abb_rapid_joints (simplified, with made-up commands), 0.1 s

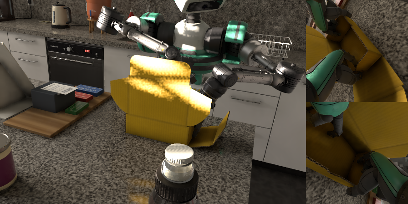R joints 116 17 -109 100 69 -92 79, 505 -45 48, -10 -40 -91, 99 -9 -7, 57, tips 15 -3 124, 17 95 126, 6 43 74, -10 41 66, -27 83 109. L joints 78 47 -66 94 91 -72 -53, 548 146 22, 23 14 -96, -1 99 14, 31, tips 16 -36 124, 21 -49 119, 3 -114 123, -10 -42 66, -21 -39 60. Torso joints 226. Base. Camera 1342 289 474, -86 -31 -40, -36 93 5
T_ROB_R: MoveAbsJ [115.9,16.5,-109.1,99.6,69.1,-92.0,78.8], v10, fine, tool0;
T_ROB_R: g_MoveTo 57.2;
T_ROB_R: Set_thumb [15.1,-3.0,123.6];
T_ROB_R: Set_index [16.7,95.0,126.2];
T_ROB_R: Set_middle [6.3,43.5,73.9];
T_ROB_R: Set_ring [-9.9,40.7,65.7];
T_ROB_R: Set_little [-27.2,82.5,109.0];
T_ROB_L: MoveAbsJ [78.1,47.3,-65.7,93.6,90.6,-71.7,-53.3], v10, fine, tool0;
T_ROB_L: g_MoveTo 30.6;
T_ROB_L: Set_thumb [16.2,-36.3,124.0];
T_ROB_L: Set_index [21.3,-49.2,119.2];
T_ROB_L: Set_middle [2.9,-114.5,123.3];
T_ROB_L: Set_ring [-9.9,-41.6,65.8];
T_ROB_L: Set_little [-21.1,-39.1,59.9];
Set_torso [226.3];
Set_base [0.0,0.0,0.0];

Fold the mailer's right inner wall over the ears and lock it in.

T_ROB_R: MoveAbsJ [115.3,15.0,-109.6,97.1,69.6,-93.3,78.4], v100, fine, tool0;
T_ROB_R: g_MoveTo 56.1;
T_ROB_R: Set_thumb [16.1,-3.0,123.6];
T_ROB_R: Set_index [15.0,93.7,126.2];
T_ROB_R: Set_middle [6.3,43.5,73.6];
T_ROB_R: Set_ring [-9.9,40.7,65.5];
T_ROB_R: Set_little [-27.8,82.9,109.0];
T_ROB_L: MoveAbsJ [78.0,45.7,-67.2,91.6,89.5,-72.8,-53.5], v100, fine, tool0;
T_ROB_L: g_MoveTo 15.8;
T_ROB_L: Set_thumb [18.6,-47.8,120.3];
T_ROB_L: Set_index [20.2,-46.4,118.1];
T_ROB_L: Set_middle [7.6,-117.4,123.7];
T_ROB_L: Set_ring [-9.8,-40.2,66.8];
T_ROB_L: Set_little [-20.9,-39.3,59.7];
Set_base [0.0,0.1,0.0];
